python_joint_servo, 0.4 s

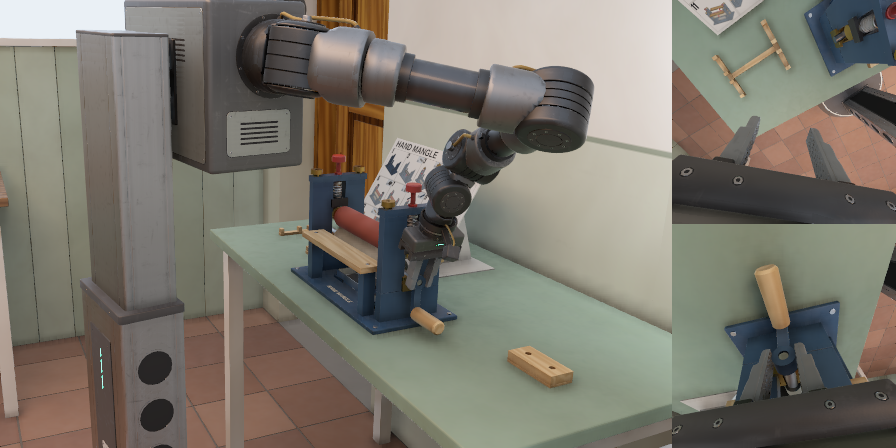R joints 81 50 -118 125 -42 -20 72, 377 -221 99, 6 34 -94, -99 15 -1, 27. L joints 123 50 -120 129 -74 14 -66, 418 331 318, 0 0 -100, -79 -61 0, 58. Torso joints 838. Base. Camera -540 -1205 582, 57 78 -27, 81 -58 3
right.servo_j([1.409, 0.865, -2.052, 2.185, -0.739, -0.343, 1.259])
right.gripper.move(0.027)
left.servo_j([2.150, 0.865, -2.093, 2.251, -1.295, 0.245, -1.159])
left.gripper.move(0.058)
torso.move(0.838)
base.move(0.000, 0.000, 0.000)

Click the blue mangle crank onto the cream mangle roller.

right.servo_j([1.407, 0.891, -2.053, 2.183, -0.733, -0.331, 1.230])
right.gripper.move(0.015)
left.servo_j([2.151, 0.859, -2.091, 2.255, -1.295, 0.246, -1.150])
base.move(0.000, 0.000, 0.001)
